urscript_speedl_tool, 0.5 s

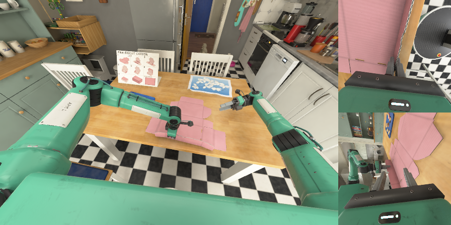R 356 554 527, -94 33 -9, 29 90 31, 51. L 24 636 358, 0 100 1, -23 1 -97, 5. Base. Head 6 49. Camera 684, 0 75 66, 100 0 0

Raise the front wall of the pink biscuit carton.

speedl(in_tool([0.000, 0.001, 0.000, 0.00, 0.00, 0.00]), a=5) # right
rq_move(138) # right
speedl(in_tool([-0.009, -0.001, -0.027, -0.01, 0.15, 0.00]), a=5) # left
rq_move(254) # left
set_base([0.000, 0.000, 0.000])
set_head([0.00, 0.00])
